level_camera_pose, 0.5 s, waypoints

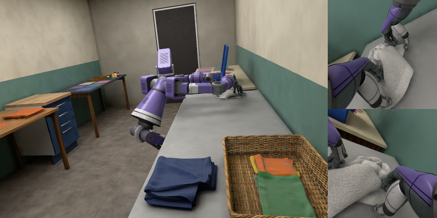R 631 584 2153, 4 100 4, 74 -5 67, 43, tips 15 18 124, 21 77 125, 4 77 125, -13 74 121. L 498 585 2244, 1 100 -1, -98 1 -21, 49, tips 15 -15 124, 21 -79 126, 4 -79 126, -13 -79 121. Base. Camera 608, -3 28 96, 99 12 0
R658646788504600504574495567043t500500500i500500500m500500500r500500500 L625646811501600499402501479049t500500500i500500500m500500500r500500500 B500500500

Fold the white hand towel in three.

R659646789515598513573480566028t500507500i500493500m500494499r500493500 L624647811500600500402500479050t499499500i500501500m500501500r500501500
